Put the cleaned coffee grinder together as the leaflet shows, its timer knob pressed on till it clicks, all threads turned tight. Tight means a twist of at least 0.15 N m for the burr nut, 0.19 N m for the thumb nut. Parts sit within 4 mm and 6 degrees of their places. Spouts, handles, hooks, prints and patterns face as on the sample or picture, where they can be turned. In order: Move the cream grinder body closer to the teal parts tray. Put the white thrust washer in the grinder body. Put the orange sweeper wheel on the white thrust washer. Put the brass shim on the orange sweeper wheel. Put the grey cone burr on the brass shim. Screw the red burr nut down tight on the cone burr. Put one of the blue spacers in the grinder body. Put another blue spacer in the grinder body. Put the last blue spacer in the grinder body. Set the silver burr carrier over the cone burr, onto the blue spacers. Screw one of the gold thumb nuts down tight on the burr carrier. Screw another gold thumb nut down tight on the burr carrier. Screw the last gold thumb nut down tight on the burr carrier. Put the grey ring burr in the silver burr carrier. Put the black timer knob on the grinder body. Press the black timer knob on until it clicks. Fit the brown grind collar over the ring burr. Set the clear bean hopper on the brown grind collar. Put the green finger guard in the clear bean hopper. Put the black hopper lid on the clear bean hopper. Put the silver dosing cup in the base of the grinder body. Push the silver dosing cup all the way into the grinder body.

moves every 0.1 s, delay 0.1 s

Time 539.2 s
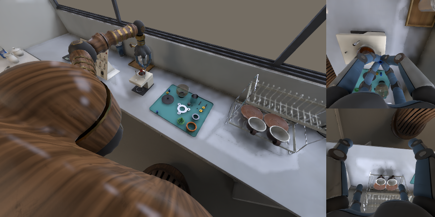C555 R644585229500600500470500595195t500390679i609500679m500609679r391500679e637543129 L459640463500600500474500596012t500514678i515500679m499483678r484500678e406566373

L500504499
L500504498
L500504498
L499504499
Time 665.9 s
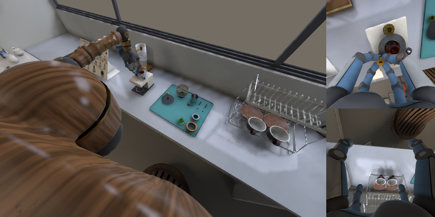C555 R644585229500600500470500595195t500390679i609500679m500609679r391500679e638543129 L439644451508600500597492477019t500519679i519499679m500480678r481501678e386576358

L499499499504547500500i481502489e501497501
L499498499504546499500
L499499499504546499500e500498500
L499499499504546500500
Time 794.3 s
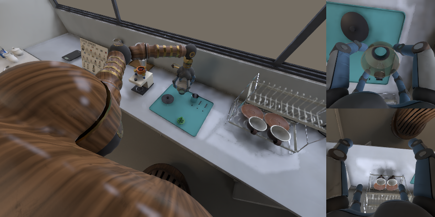C555 R643584229500600500470500595195t500390679i609500679m500609679r391500679e637542129 L541654418500600500473500596106t500562679i563500679m500437679r437500678e442569384

L474461508e481481498
L465464512e474480496
L459469514e471483494
L456474515e471489493
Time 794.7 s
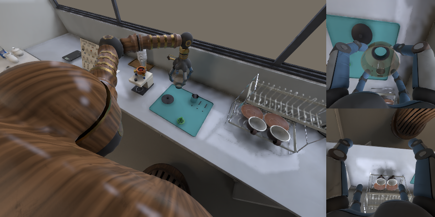C555 R643584229500600500470500595195t500390679i609500679m500609679r391500679e637542129 L529637423500600500473500596106t500562679i563500679m500437679r437500678e430560382

L455476516e470488491
L454480516e473488491
L453481516e473491490
L453480516e473492489
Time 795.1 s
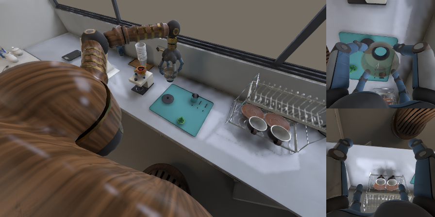C555 R643583229500600500470500595195t500390679i609500679m500609679r391500679e637542129 L509627430500600500473500596106t500562679i563500679m500437679r437500678e417555378

L453481516e477492490
L453482516e478491489
L454481516e481491490
L454481516e481492489
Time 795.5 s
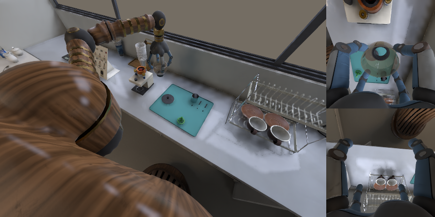C555 R643584229500600500470500595195t500390679i609500679m500609679r391500679e637542129 L489620438500600500473500596106t500562679i563500679m500437679r437500678e405552372

L453481516e483493490
L453483516e485492490
L453486516e486493490
L454490516e488496491
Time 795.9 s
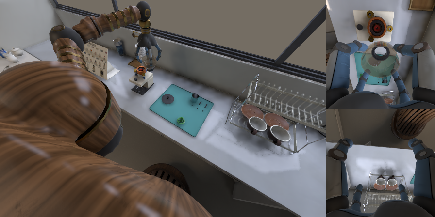C555 R644584229500600500470500595195t500390679i609500679m500609679r391500679e638542129 L468612446500600499473501596106t500562679i563500679m500437679r437500678e397549367

L462499513
L471508509
L484511505
L495509501
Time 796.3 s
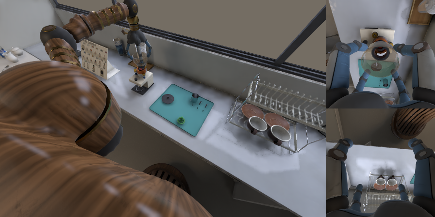C555 R644583229500600500470500595195t500390679i609500679m500609679r391500679e638542129 L453613451500600499473501596106t500562679i563500679m500437679r437500678e394550365

hold
L500499498
L500498498501500500500
Li482501497m502518497r518499497
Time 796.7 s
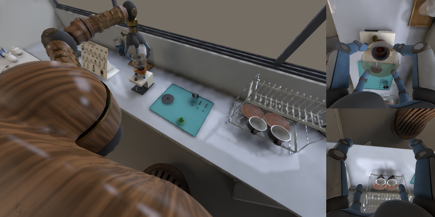C555 R644583229500600500470500595195t500390679i609500679m500609679r391500679e638542129 L452615451500600500473500596106t500562679i563500679m500437679r437500678e393551365

hold
L499501499
L499503499
L500503498
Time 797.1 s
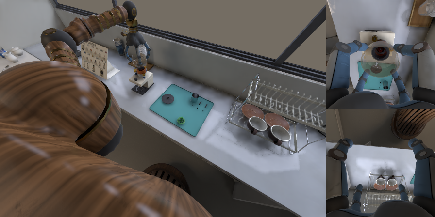C555 R644583229500600500470500595195t500390679i609500679m500609679r391500679e638542129 L452616451500600500473500596106t500562679i563500679m501437679r438499678e393552365

L500503498i481500496m500518496r517500497
L500504498
L500504499
L500503499
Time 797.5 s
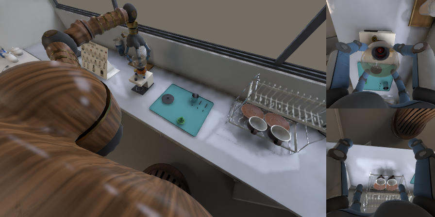C555 R644583229500600500470500595195t500390679i609500679m500609679r391500679e638542129 L452618451500600500473500596106t500562679i563500679m501437678r438500678e393553365

L500504499e501499500
L499504498
L499503498
L500503499
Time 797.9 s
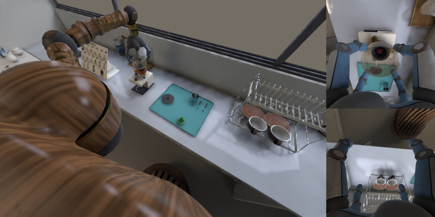C555 R644583229500600500470500595195t500390679i609500679m500609679r391500679e638542129 L452620451500600500473500596106t500562679i563500679m501437678r438500678e393553365

L500503499
L500502499
hold
Li481499496m499518497r517501497
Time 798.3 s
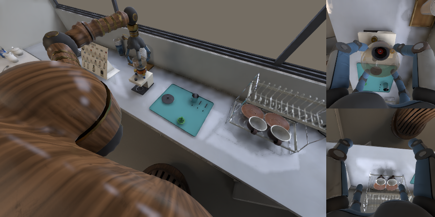C555 R644583229500600500470500595195t500390679i609500679m500609679r391500679e638542130 L452621452500600500473500596106t500562679i563500679m500437678r438500678e393554365

hold
L499499499
hold
hold
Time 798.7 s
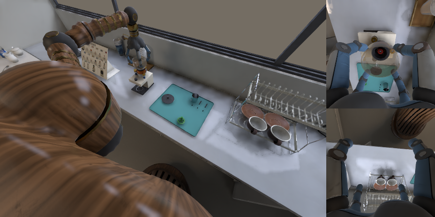C555 R644583230500600500470500595195t500390679i609500679m500609679r391500679e638542129 L452621451500600500473500596106t500562679i562500679m499437678r437500679e393554365

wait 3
L500499499i482501497m501518497r518499497
hold
Lt500488498i483501497m501517497r517499497
Lt500494499i492500499m500508499r508500499
Lt500501500i500499500m499500500r500501500
Li501500500m500499500r499500500
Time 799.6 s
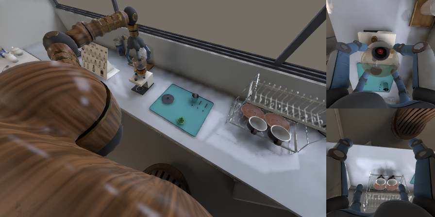C555 R644583229500600500470500595195t500390679i609500679m500609679r391500679e638542129 L452621451500600500473500596107t500562679i563500679m500436679r437500679e393554365

Lt500501500i501500500m500499500r499500500
Lt500502500i502500500m500498500r498500500
Lt500503500i503500500m500497500r497500500
Lt500505500i505500500m500495500r495500500
Li504500500m500497500r497500500
hold
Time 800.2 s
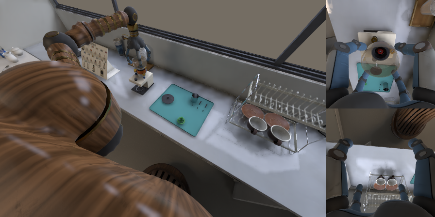C555 R644583229500600500470500595195t500390679i609500679m500609679r391500679e638542129 L452621451500600500473500596117t500568679i568500679m499431679r432500679e393554365

hold
L500497498
L500493498t500499500i499500500m501501500r501500500
L501486497t500494500i494500500m501506500r506500500
L502478496t500488500i488500500m500512500r512500500
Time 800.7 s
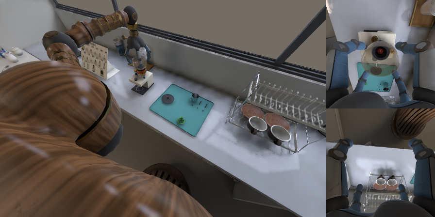C555 R644583229500600500470500595195t500390679i609500679m500609679r391500679e638542129 L452619451500600500473500596118t500569679i569500679m500431679r432500679e393552365

L507471489t500488500i488500500m500512500r512500500
L515466480t500488500i488500500m500512500r512500500e500479497
L523474470t500488500i488500500m500512500r512500500
L529488463t500488500i488500500m500512500r512500500
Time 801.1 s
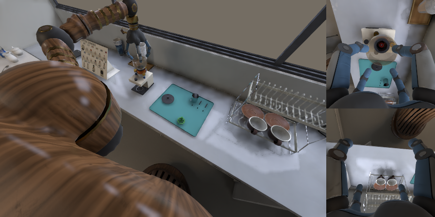C555 R644583229500600500470500595195t500390679i609500679m500609679r391500679e638542129 L457606445500600501473499596088t500553679i554500679m500446679r446500679e392545363

L532503460t500488500i488500500m500512500r512500500e498502499
L531513460t500488500i488500500m500512500r512500500e499503500
L530518461t500488500i488500500m500512500r512500500e500506501
L530520461t500488500i488500500m500512500r512500500e502509503
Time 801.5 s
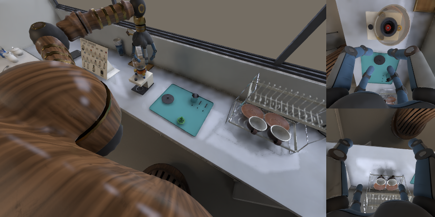C555 R644583230500600500470500595195t500390679i609500679m500609679r391500679e638542130 L471609428499600501473499596057t500537679i540500679m500461679r461500679e390546362

L531520461t500488500i487500500m500512500r513500500e506511506
L531520462t500488500i487500500m500513500r513500500e506510506
L530520462t500495500i489500500m500511500r508500500e508510507
L529519462t500496499i493500499m500506499r507500499e511511509
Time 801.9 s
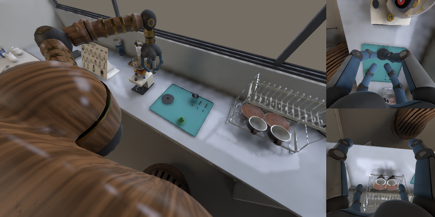C555 R644583229500600500470500595195t500390679i609500679m500609679r391500679e638542130 L485618412499600501473499596027t500522679i525500680m500475680r476500680e392550364

L530519462t500496498i494500497m500505497r506500497e513509510
L530519462t500490496i488500493m500512493r513500493e515509511
L529519462t500499500i496500499m500503499r503500499e517512512
L530519462t500497498i492500497m500507497r507500497e519512513
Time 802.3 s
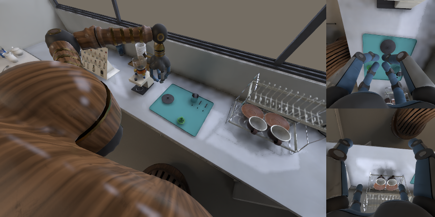C555 R644583230500600500470500595195t500390679i609500679m500609679r391500679e638542130 L498627395500600501473499596009t500515676i514500675m500486675r486500675e399554369

L530520462t500493496i488500494m500512494r512500494e523510514
L529519462t500503502i506500503m500495503r495500503
L529519462
L530519462
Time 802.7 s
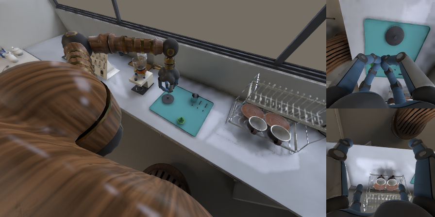C555 R644583229500600500470500595195t500390679i609500679m500609679r391500679e637542130 L512636378499600501473499596010t500516677i513500676m500486676r487500676e410559375

L529520463t500502501m500497502e535514514
L528521464e536513513
L527524464e536516512
L526527466
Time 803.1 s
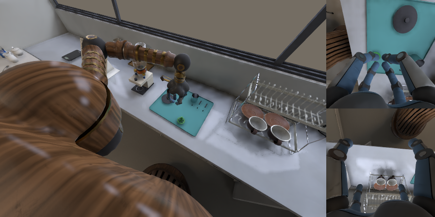C555 R643583229500600500470500595195t500390679i609500679m500609679r391500679e637542130 L525645362499600500473499596019t500519679i519500679m500481679r482500678e426565381

L522527472
L516526479
L508523487
L502515495
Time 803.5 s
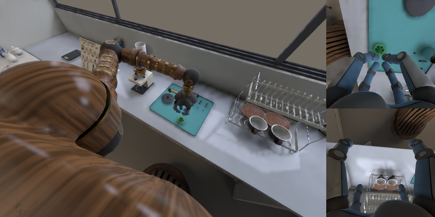C555 R643582229500600500470500595195t500390679i609500679m500609679r391500679e637541130 L534656351499600500473500596019t500519679i519500679m500481679r482500678e437573383

L499507499
hold
hold
L499500500
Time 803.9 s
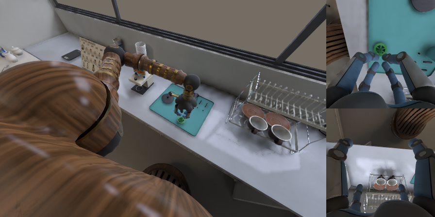C555 R643582229500600500470500595195t500390679i609500679m500609679r391500679e637541130 L535659350500600500473500596019t500519679i519500679m500481679r482500678e437574383

L499505500
L498510500
L498515500
L498518500
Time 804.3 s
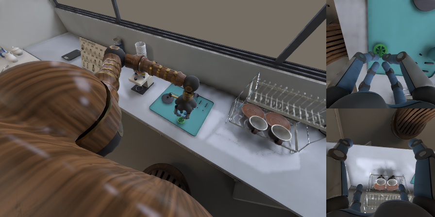C555 R643582229500600500470500595195t500390679i609500679m500609679r391500679e637541130 L534664350500600500473500596019t500519679i519500679m500481679r482500678e437577383

L498516499
L499510500
L499507500
L499506500
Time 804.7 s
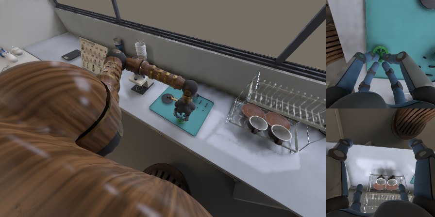C555 R643582229500600500470500595195t500390679i609500679m500609679r391500679e637541130 L534669350500600500473500596019t500519679i519500679m500481679r482500678e437580382

hold
L498501499
L498500499t500497500i498500500m500503500r502500500
Lt500495500i496500500m500505500r504500500
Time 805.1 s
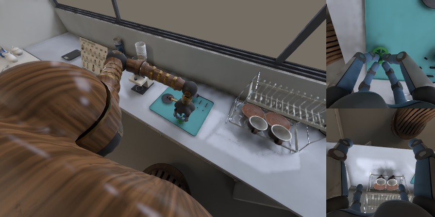C555 R643582229500600500470500595195t500390679i609500679m500609679r391500679e637541130 L534670350500600500473500596017t500518679i518500679m500481679r482500679e437581382

L499499500t500495500i495500500m500506500r504500500
Lt500495500i495500500m500506499r505500500
Lt500499500i499500500m500502499r501500500
Lt500496497i494500496m500508495r506500496
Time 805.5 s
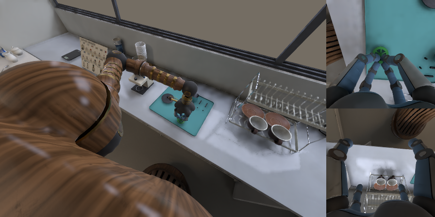C555 R643582229500600500470500595195t500390679i609500679m500609679r391500679e637541130 L534670350500600500473500596011t500515680i515500680m500484680r485500680e437581382

Lt500492495i489500493m500513492r511499493
Lt500489493i485500491m500516490r515499491
Lt500490494i486500492m500515491r514499492
hold
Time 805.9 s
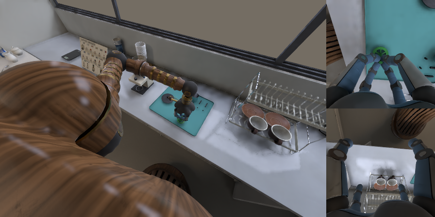C555 R643582229500600500470500595195t500390679i609500679m500609679r391500679e637541130 L534670350500600500473500596008t500513678i514500678m499486679r486501678e437581382

hold
L499497500
L499493500
L498489500
